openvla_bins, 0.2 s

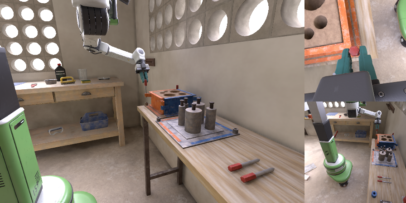R -51 -149 1086, 23 93 -29, -93 12 -34, 17. Base. Camera 335, -3 -96 -27

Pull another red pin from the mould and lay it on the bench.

127 104 121 128 128 128 0 128 128 128
